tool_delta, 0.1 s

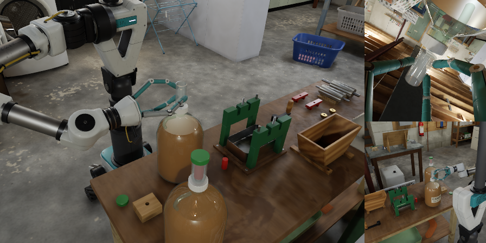R -2 437 743, 81 -2 58, -58 0 81, 33, tips 0 -29 199, 16 13 198, -16 12 197. Camera 750, 1 59 81, 100 -2 0

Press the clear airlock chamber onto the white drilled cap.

R506500500500500500485t500513497i492493497m506493497
